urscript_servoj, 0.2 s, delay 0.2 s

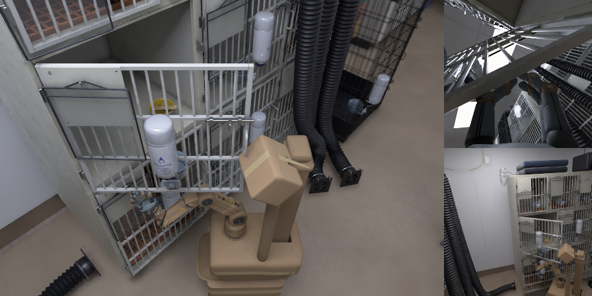R joints -14 29 100 124 142 -53, 442 99 949, 32 9 94, 90 26 -34, 0, tips 0 -8 121, 10 7 123, -10 7 123. Torso joints 21. Camera 145 832 1973, -2 -69 -73, -100 2 0
servoj([-0.2410, 0.5140, 1.7468, 2.1660, 2.4718, -0.9276])
rq_move(254)
set_thumb([0.000, -0.008, 0.121])
set_index([0.010, 0.007, 0.123])
set_middle([-0.010, 0.007, 0.123])
set_torso([0.021])

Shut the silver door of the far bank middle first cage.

servoj([-0.2402, 0.5173, 1.7419, 2.1658, 2.4690, -0.9255])
rq_move(248)
set_thumb([0.000, -0.009, 0.121])
set_index([0.010, 0.008, 0.123])
set_middle([-0.010, 0.008, 0.123])
set_torso([0.015])
